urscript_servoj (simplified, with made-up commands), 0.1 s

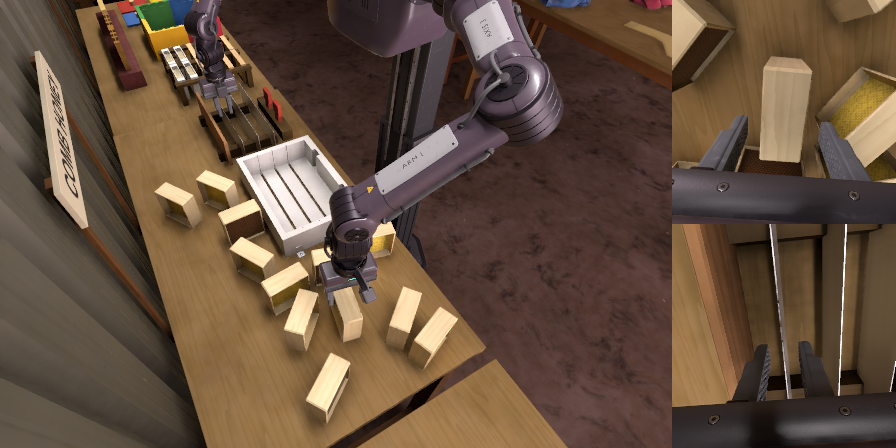R joints 73 74 -124 93 -40 -6 23, 333 -442 108, 0 1 -100, -99 11 1, 26. L joints 78 61 -120 89 -49 -5 9, 419 380 137, 1 0 -100, 95 -31 0, 65. Torso joints 931. Base. Camera 683 703 908, -37 -51 -78, -82 58 1
right: servoj([1.2711, 1.2960, -2.1592, 1.6183, -0.6961, -0.1097, 0.4065])
right: rq_move(194)
left: servoj([1.3655, 1.0726, -2.1027, 1.5487, -0.8493, -0.0890, 0.1592])
left: rq_move(103)
set_torso([0.931])
set_base([0.000, 0.000, 0.0000])

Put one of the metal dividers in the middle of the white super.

right: servoj([1.1519, 1.2314, -2.1127, 1.5270, -0.6255, -0.0959, 0.3988])
left: servoj([1.3621, 1.0697, -2.1034, 1.5449, -0.8459, -0.0886, 0.1589])
set_torso([0.932])
